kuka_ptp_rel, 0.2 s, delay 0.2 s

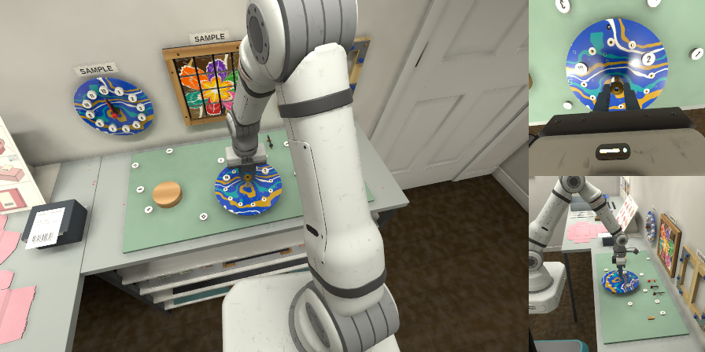R joints -18 30 121 0 29 -166, 488 135 93, 0 0 -100, 5 -100 0, 24. Torso joints 525. Base. Head -7 53. Camera -3 141 748, 59 -7 -80, -12 -99 0

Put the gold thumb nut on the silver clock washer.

PTP_REL {A1 -0.01, A2 1.15, A3 0.07, A4 0.01, A5 -1.23, A6 -0.01}
GRIP(0.5)
